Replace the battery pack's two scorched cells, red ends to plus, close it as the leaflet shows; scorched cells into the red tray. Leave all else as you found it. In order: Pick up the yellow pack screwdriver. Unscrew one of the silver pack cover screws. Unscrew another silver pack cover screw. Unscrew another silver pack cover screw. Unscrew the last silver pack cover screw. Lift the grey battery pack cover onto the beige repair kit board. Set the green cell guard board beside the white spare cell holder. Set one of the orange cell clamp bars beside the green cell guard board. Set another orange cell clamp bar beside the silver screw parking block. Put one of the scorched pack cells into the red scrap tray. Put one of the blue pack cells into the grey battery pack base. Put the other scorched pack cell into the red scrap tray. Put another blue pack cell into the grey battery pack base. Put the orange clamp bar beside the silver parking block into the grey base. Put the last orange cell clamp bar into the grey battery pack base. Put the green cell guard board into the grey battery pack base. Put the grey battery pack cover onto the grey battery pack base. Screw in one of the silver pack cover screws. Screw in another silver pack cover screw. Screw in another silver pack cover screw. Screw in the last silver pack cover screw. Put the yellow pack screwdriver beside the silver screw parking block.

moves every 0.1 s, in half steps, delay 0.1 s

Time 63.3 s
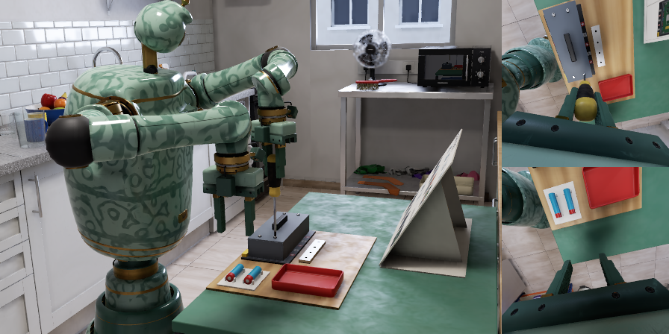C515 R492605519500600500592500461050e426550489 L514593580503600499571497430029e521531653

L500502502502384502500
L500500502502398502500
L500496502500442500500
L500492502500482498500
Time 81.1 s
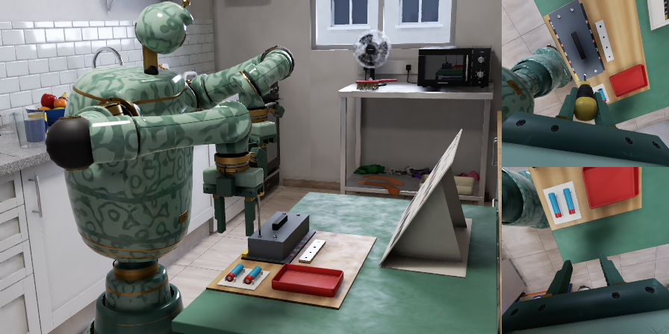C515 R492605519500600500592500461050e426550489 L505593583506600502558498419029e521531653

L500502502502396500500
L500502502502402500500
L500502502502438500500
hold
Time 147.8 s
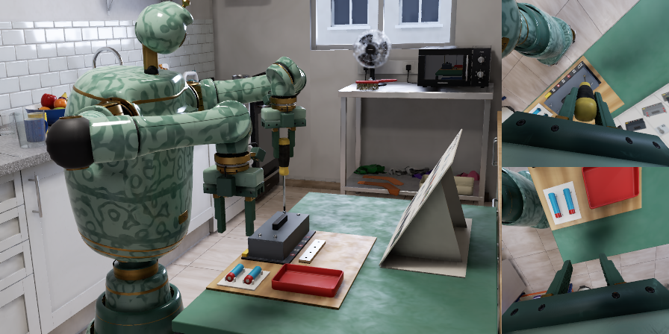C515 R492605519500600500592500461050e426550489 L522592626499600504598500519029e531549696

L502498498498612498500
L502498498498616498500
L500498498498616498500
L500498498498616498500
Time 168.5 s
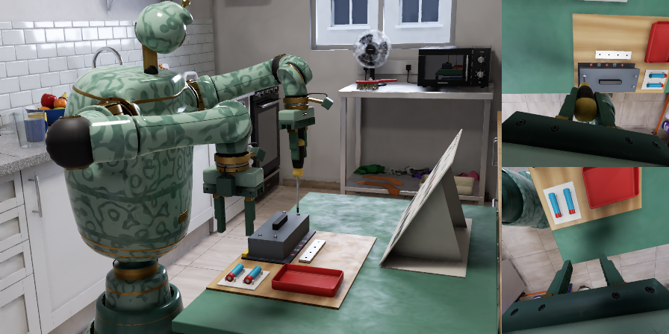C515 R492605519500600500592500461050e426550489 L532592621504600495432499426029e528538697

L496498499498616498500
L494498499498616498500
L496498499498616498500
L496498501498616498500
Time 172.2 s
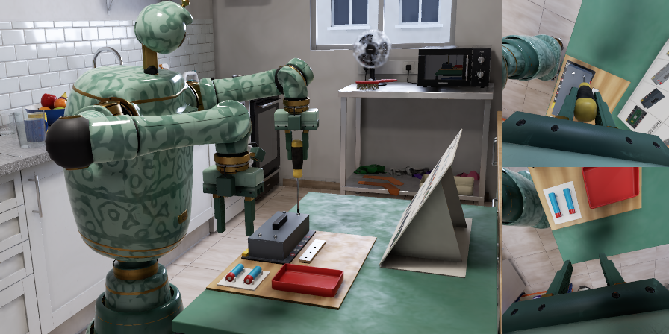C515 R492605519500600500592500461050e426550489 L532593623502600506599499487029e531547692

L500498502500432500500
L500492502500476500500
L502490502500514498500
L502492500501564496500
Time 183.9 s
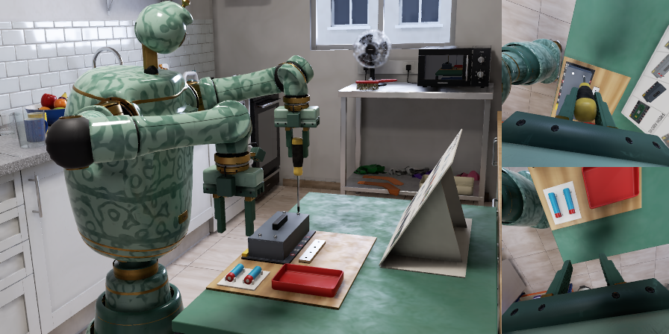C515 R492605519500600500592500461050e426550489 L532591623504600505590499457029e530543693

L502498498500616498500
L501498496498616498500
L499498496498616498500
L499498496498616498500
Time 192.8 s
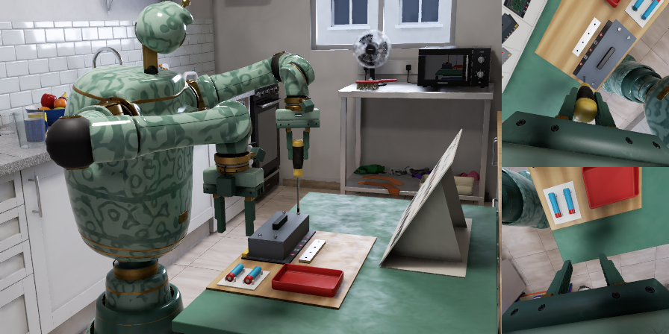C515 R492605519500600500592500461050e426550489 L532593621501600493400500491030e528536698

hold
hold
hold
hold
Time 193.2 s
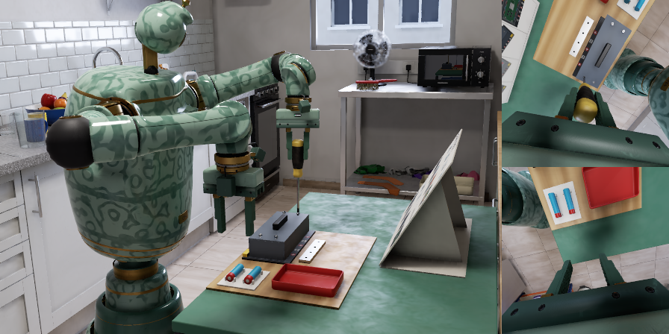C515 R492605519500600500592500461050e426550489 L532593621499600493401500514030e528536697

L500494502
L500490502498494498500
L500490500500458498500
L502496500500418502500
L504500501500400502500
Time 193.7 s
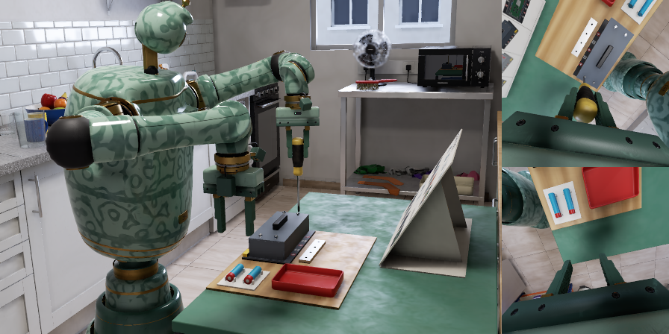C515 R492605519500600500592500461050e426550489 L532591621501600493400501500030e528536698

L505500503500398502500
L503498505500398502500
L501498506502398502500
L501500506502398502500
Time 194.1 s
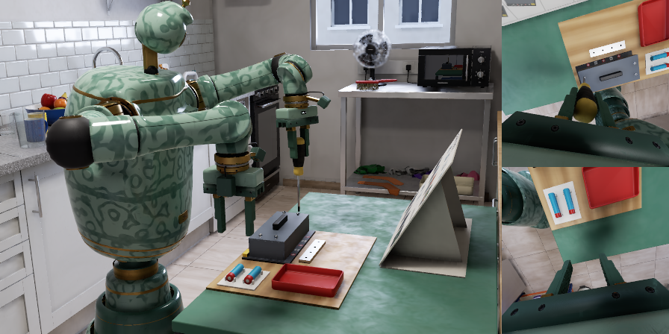C515 R492605519500600500592500461050e426550489 L533591621506600494428500431030e528538698

L501500504500406502500
L500498502500442502500
L498498502500480500500
hold
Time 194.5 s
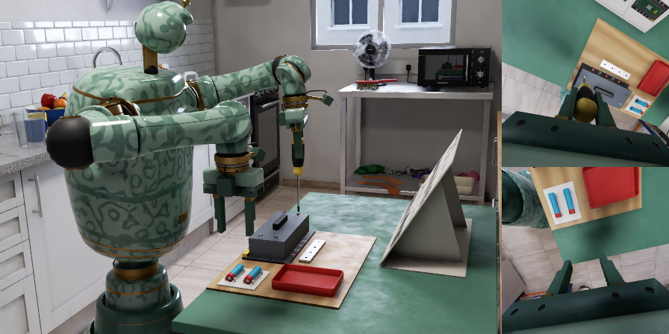C515 R492605519500600500592500461050e426550489 L533591622507600498484499401030e529539696

L500500500500500500500
hold
hold
L498502502
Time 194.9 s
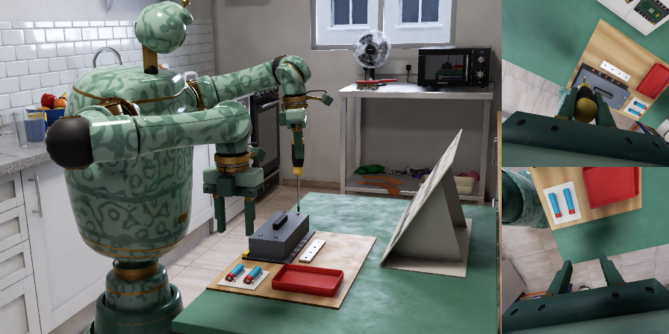C515 R492605519500600500592500461050e426550489 L533591622508600498485499401030e529539696

L498504500500506500500
L498504498500544500500
L497504495500584498500
L497504495498600498500
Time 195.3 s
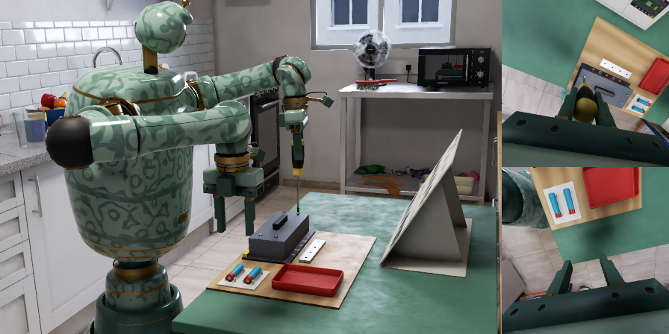C515 R492605519500600500592500461050e426550489 L533592622507600497471499404030e529539696

L497504497498604498500
L497502497500606498500
L495502497501606496500
L495502497501604496500
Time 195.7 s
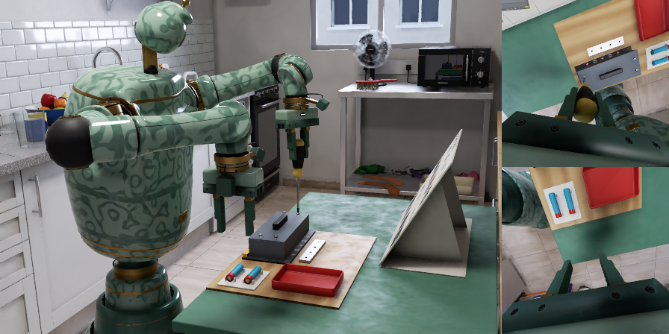C515 R492605519500600500592500461050e426550489 L532592621503600493412500453030e528537698

L494502499498604498500
L496502501498604498500
L496502501498604498500
L496502501501606496500
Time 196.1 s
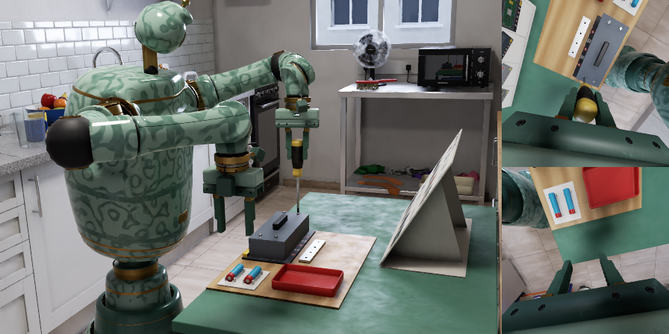C515 R492605519500600500592500461050e426550489 L531592621498600494405500530030e528536697

L496502501499606496500
L497502503498604498500
L497502503498604498500
L497502503499606496500
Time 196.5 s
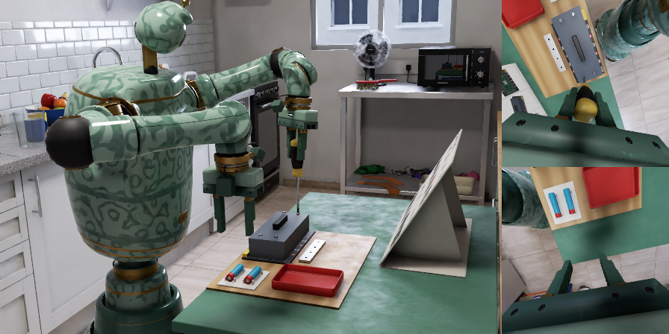C515 R492605519500600500592500461050e426550489 L530592621494600498455500589030e527533696

L499502504499606496500
L501502504498604498500
L501502504498598498500
L500502502498562498500
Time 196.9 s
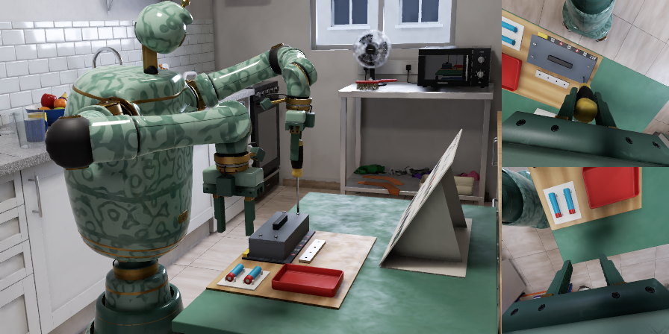C515 R492605519500600500592500461050e426550489 L530592623495600503532499595030e526530693

hold
L500500498
L500500498498500500500
hold
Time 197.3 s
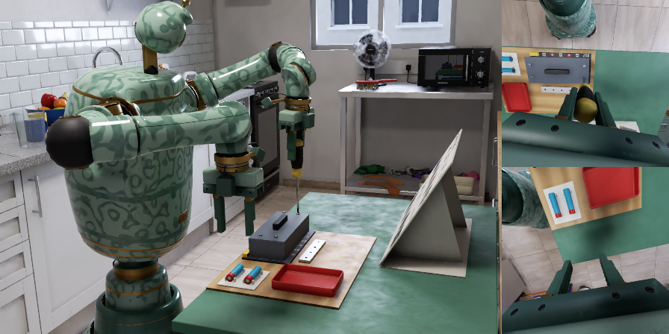C515 R492605519500600500592500461050e426550489 L530592623496600505557498582030e526529693

L500500498498492500500
L500500498498450500500
L499500496498408500500
L499500494498390502500
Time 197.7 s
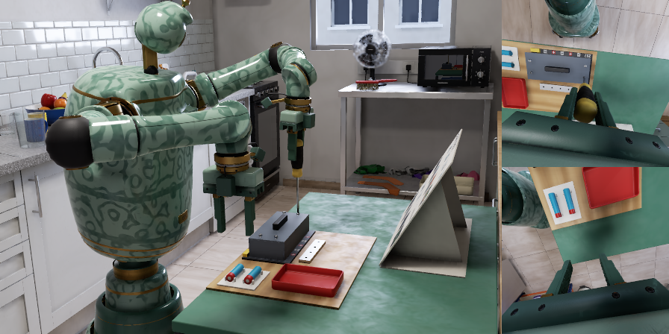C515 R492605519500600500592500461050e426550489 L530593623495600504543498590030e526530693

L501500494498386502500
L501500494498384502500
L503500495498386502500
L505500497498386502500
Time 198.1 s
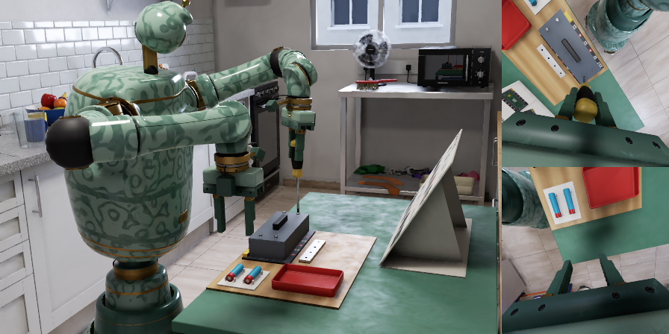C515 R492605519500600500592500461050e426550489 L530593621495600498459499591030e527533695

L505500497500386502500
L505500497500384502500
L504500499500384502500
L506500501500386502500
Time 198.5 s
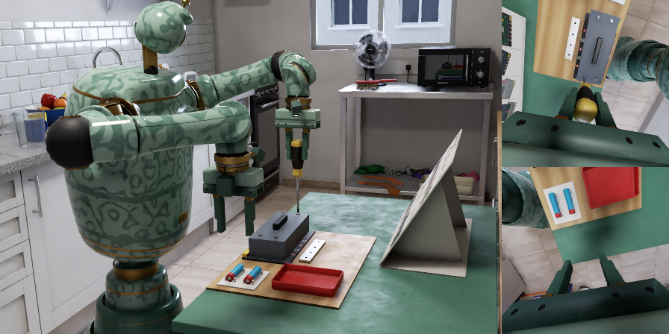C515 R492605519500600500592500461050e426550489 L531593620498600494404500528030e528536697

L505500503500386502500
L503500503500386500500
L503500505500386500500
L503500505500386502500
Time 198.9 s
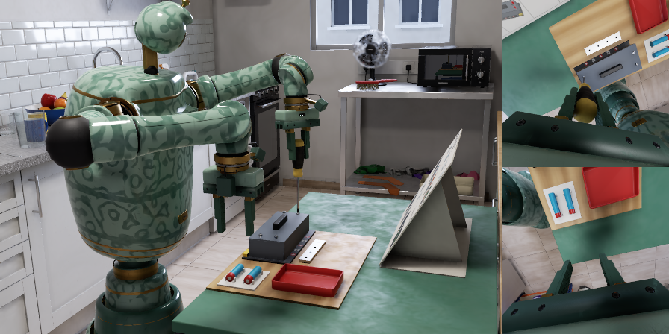C515 R492605519500600500592500461050e426550489 L532593621504600494417500444030e528538697

L503500507500384502500
L501500506500384502500
L499502506500386502500
L499502506500386502500
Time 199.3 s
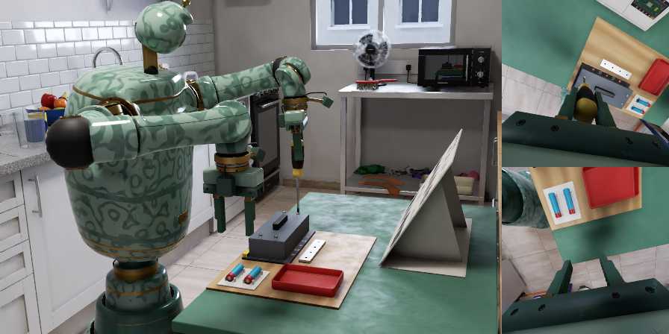C515 R492605519500600500592500461050e426550489 L533592622508600498490499400030e529540696

L497502505500386502500
L497502505500386502500
L495502503500384502500e506528489
L495502503500384502500
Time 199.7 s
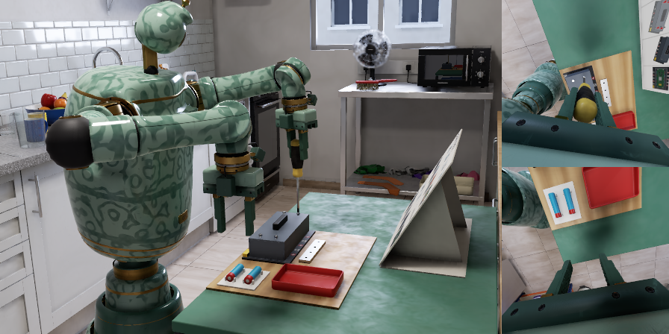C515 R492605519500600500592500461050e426550489 L532592623507600504570498429030e530543694

L495502503500386502500
L496502501500386502500
L496502499500392502500
L498502500500434500500
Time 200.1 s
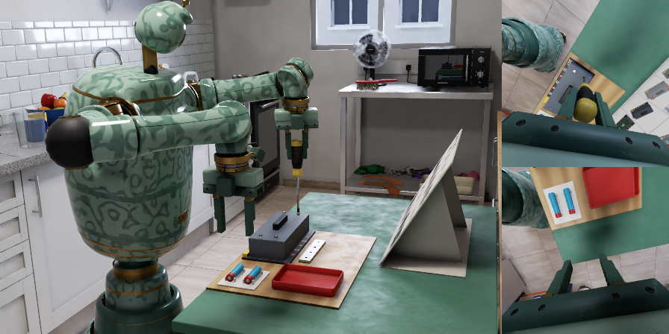C515 R492605519500600500592500461050e426550489 L531592623501600506600498508030e531549692

L500502500500478500500
hold
hold
L500490502
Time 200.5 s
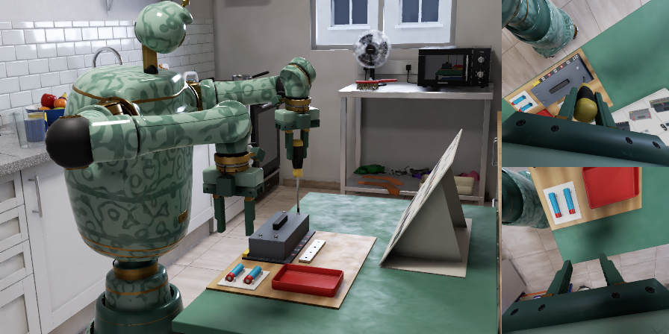C515 R492605519500600500592500461050e426550489 L531592623499600506593499538030e531552692

R501500504500500500486 L499476504
R506502522 L502460517
R511506543 L506454536
R521512572 L515466573
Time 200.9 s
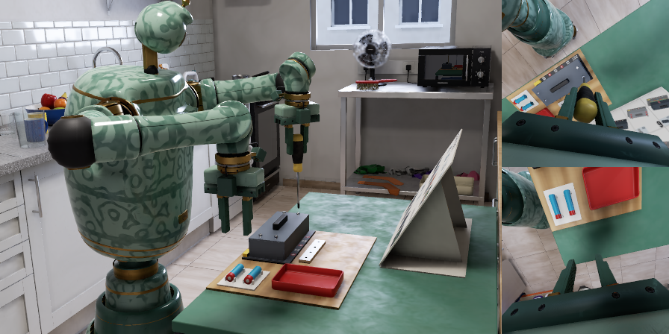C515 R493606521500600500592500461036e428550489 L531588625499600506593498537030e531548693

R529516594 L522482605
R534518608 L527490620500500500500
R533518612 L527492620
R533520612 L526492618
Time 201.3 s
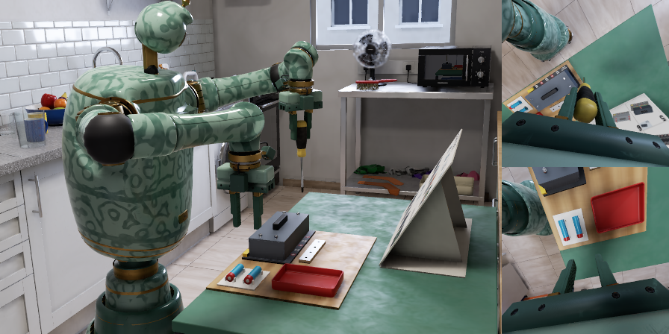C515 R499609540500600500592500461036e444550493 L536583645499600505593499537030e525545712

R534520610 L525492614500500498500
R536518610 L519492594
R536518610 L514494568
R534520610 L506496536
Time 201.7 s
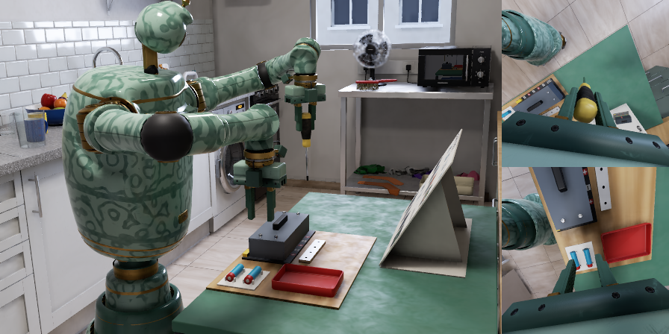C515 R506613564500600500592500461036e466552504 L541581668500600505593498537030e514545731

R534520610 L502498511
R534518610
R532518605
R527514586
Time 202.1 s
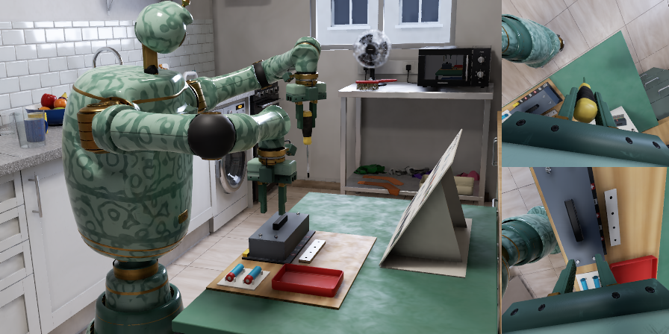C515 R514618588500600500592500462036e484555523 L542581673500600506593498537030e512545733

R518510559
R510504529
R504500509
hold
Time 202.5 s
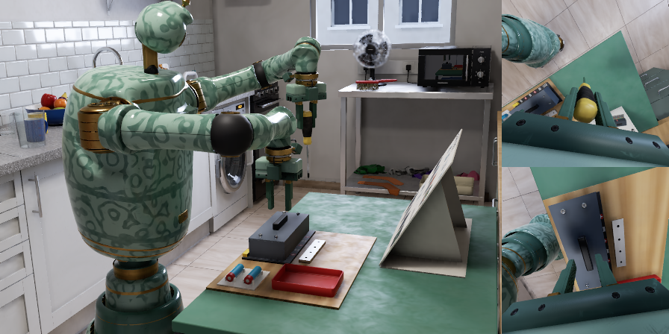C515 R518620602500600500592500461036e491557535 L543581673500600506593498537030e512545734

hold
hold
hold
R498500498
hold
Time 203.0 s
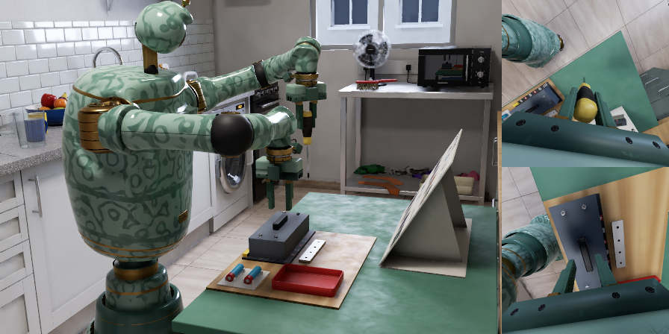C515 R519620602500600500592500462036e491558535 L542581673500600506593498537030e512545734

R500500498
hold
hold
hold
R498516502500498500500
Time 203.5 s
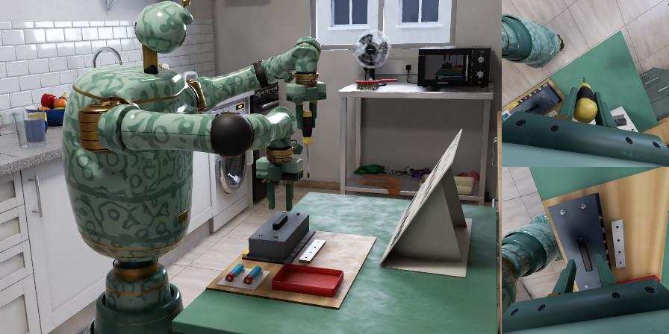C515 R519621602500600500592500462036e491558535 L543581673500600506593498537030e512545734

R499532504500496502500
R499534504
R500528502
R498524500
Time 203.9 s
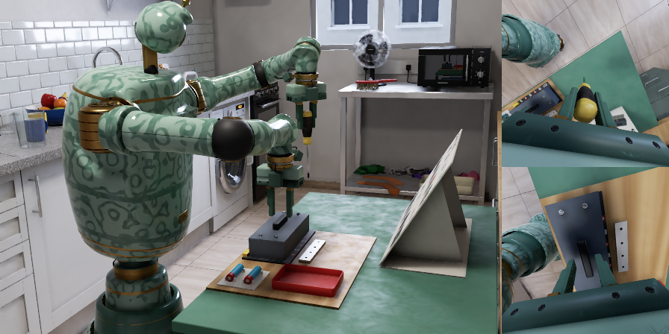C515 R519626602499600500593501463036e491561536 L543581673500600506593498537030e512545734

R498522500
R500514502
hold
hold
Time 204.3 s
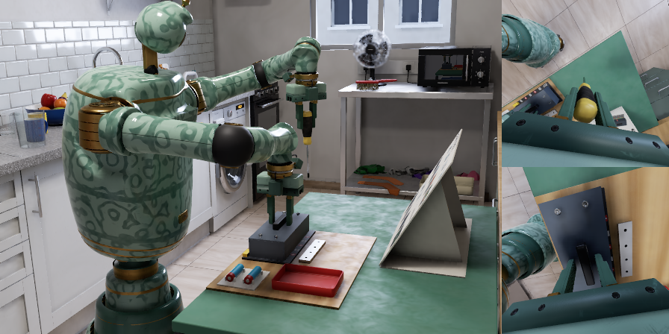C515 R519631603499600500593501463036e491564537 L543581673500600506593498537030e512545734

R498498500500500498464
hold
hold
hold
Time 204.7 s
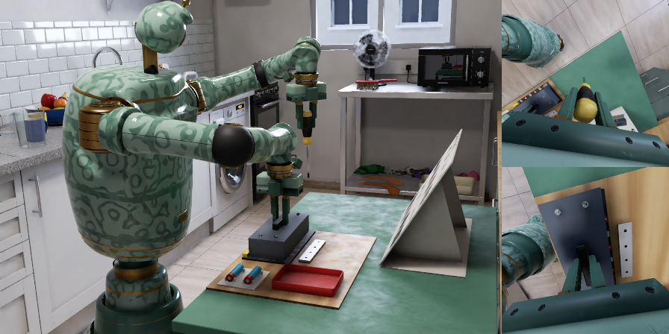C515 R519631603500600500593500463015e491564536 L542581673500600506593498537030e512545734

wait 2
R500496500
R500492500
R498490500
R498490500
R500490500
